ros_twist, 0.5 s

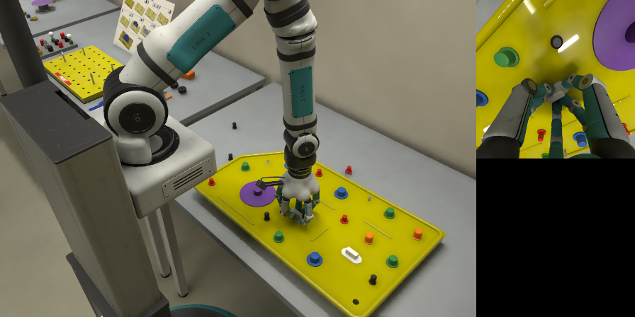R 377 -155 16, 0 0 -100, 100 0 0, 16, tips 0 -16 145, 28 -8 147, 8 12 144, -8 16 146, -28 -9 147. Base. Camera -239 -686 885, 48 60 -64, 75 -66 -6

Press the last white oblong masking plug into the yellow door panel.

twist: {linear: {x: 0.001, y: 0.005, z: 0.043}, angular: {x: 0.00, y: 0.00, z: 0.02}}
gripper: {position: 0.043}
thumb: {thumb_x: 0.000, thumb_y: -0.015, thumb_z: 0.002}
index: {index_x: 0.008, index_y: -0.005, index_z: 0.002}
middle: {middle_x: 0.009, middle_y: 0.011, middle_z: 0.002}
ring: {ring_x: -0.011, ring_y: 0.014, ring_z: 0.003}
little: {little_x: -0.010, little_y: -0.002, little_z: 0.002}
cmd_vel: {linear: {x: 0.000, y: 0.000}, angular: {z: 0.000}}
